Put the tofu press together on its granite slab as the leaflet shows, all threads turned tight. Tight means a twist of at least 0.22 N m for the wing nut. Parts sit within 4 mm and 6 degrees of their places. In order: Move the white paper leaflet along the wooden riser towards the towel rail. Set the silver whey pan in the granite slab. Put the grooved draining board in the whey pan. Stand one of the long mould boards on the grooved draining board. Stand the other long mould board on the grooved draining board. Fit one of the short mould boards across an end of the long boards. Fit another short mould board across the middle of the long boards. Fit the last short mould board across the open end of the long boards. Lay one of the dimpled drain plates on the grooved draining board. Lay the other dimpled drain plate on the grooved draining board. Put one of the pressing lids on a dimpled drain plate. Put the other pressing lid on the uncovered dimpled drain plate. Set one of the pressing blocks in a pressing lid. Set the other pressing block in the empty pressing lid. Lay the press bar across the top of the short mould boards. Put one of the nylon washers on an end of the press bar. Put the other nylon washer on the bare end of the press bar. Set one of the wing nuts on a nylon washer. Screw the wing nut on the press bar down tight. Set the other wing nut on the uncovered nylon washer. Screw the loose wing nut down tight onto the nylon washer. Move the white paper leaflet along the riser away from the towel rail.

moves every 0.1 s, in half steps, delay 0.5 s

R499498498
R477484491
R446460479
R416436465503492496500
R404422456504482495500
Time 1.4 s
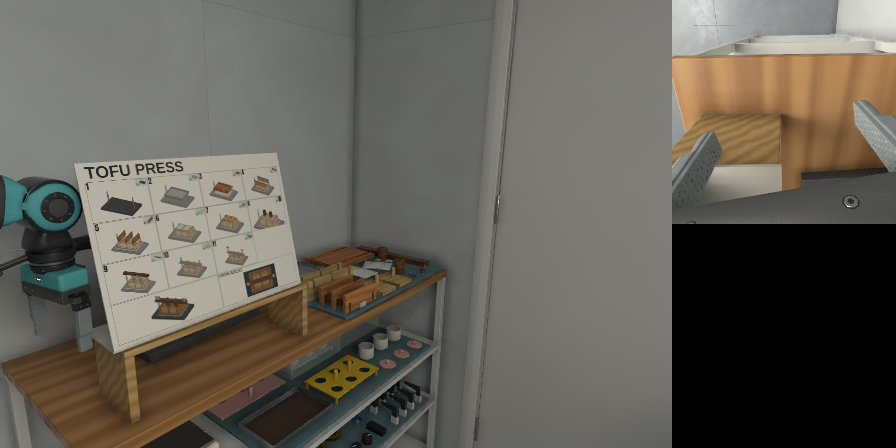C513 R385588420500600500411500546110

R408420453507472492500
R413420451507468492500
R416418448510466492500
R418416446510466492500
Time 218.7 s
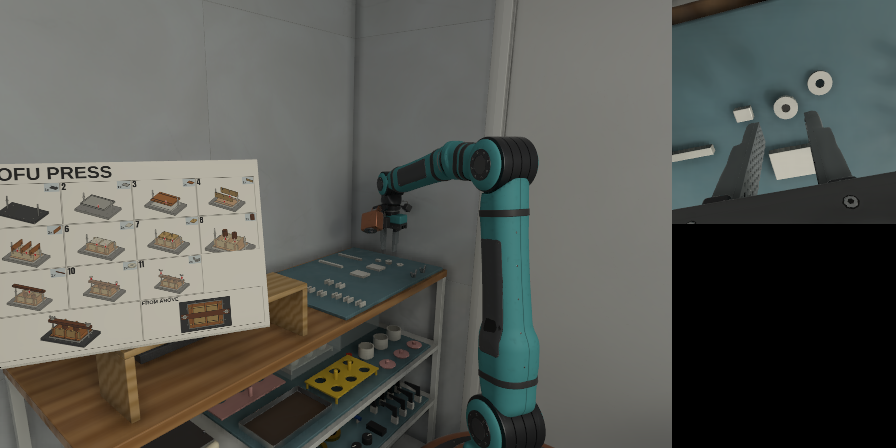C513 R549605621500600500577500436034

R497496497
hold
R497496497
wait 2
R502520496
R502542493
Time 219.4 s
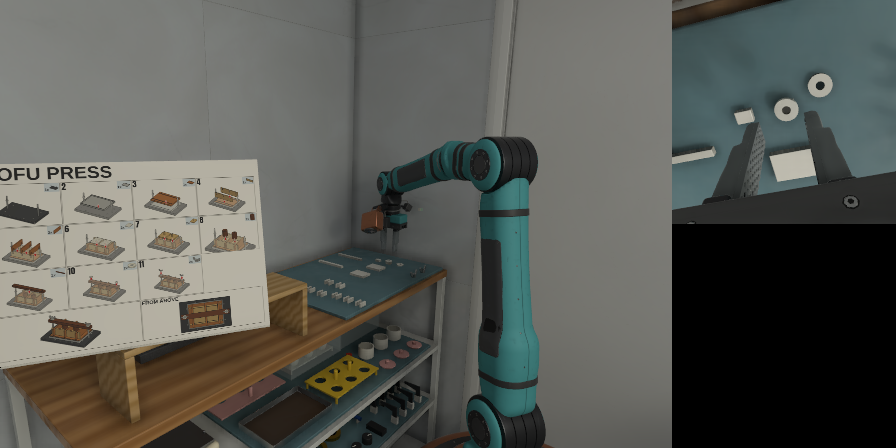C513 R549605621500600501577500436034

R502554493
R502546496
R500530497
R500520497
hold
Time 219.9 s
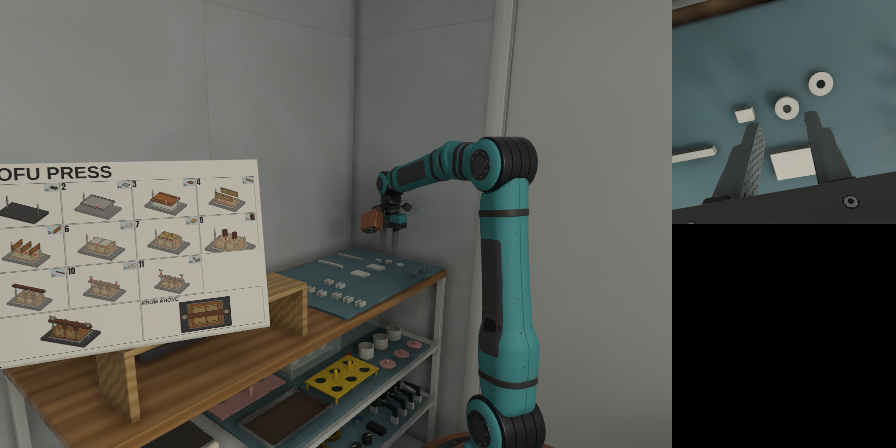C513 R549606621500600501577500436034

hold
hold
R499498498500500500466
hold
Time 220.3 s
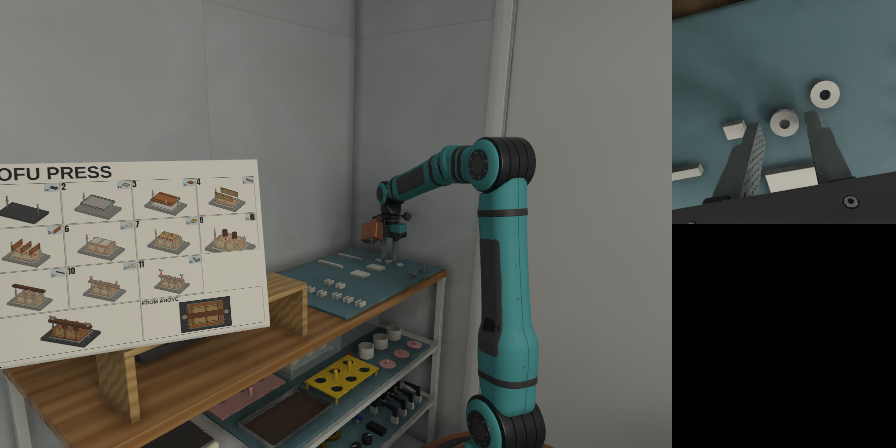C513 R549614620500600500577500436034

hold
hold
hold
hold
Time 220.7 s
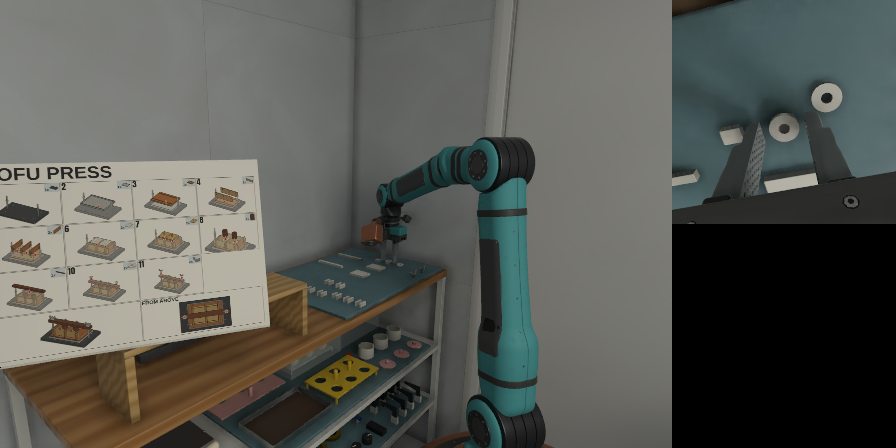C513 R549615620500600501577500436034

R500484497
R496470493
R470456467
R438454437
R410458414
R401460406
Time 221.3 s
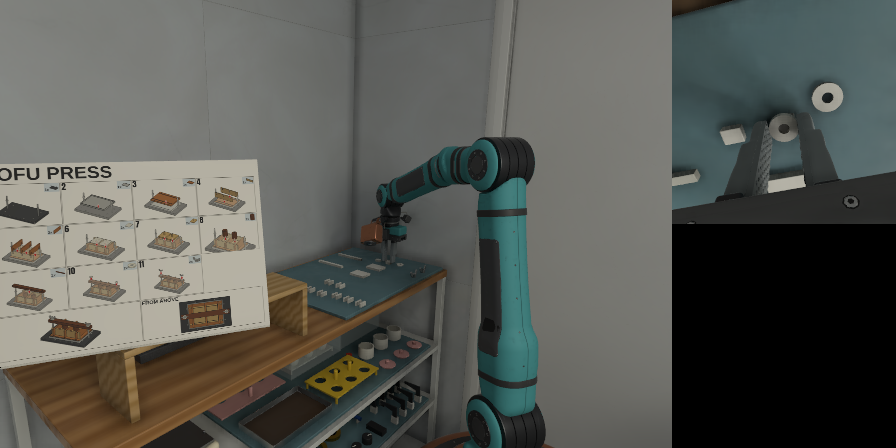C513 R549615620500600500577500436023

R398464406498500501500
R398464406
R396466407
R396466407
